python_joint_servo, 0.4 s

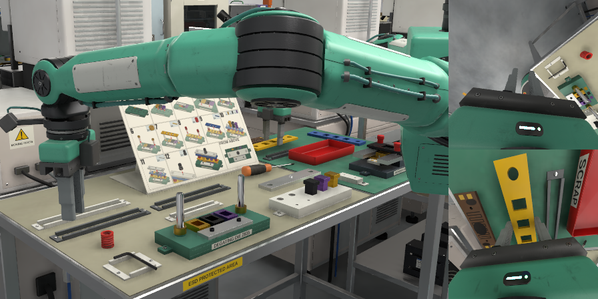R joints 90 77 -106 79 -87 74 -61, 543 -645 34, 1 0 -100, -89 46 -1, 48. L joints 115 54 -123 80 -74 81 -152, 652 452 180, -1 1 -100, 12 -99 -1, 24. Torso joints 611. Base. Camera 181 1216 522, 27 -93 -27, -96 -28 1
right.servo_j([1.574, 1.340, -1.854, 1.382, -1.518, 1.286, -1.059])
right.gripper.move(0.048)
left.servo_j([2.007, 0.940, -2.151, 1.399, -1.284, 1.414, -2.660])
left.gripper.move(0.024)
torso.move(0.611)
base.move(0.000, 0.000, 0.000)

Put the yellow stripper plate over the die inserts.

right.servo_j([1.675, 1.386, -1.774, 1.460, -1.543, 1.463, -1.022])
right.gripper.move(0.038)
left.servo_j([2.006, 0.941, -2.151, 1.399, -1.285, 1.413, -2.660])
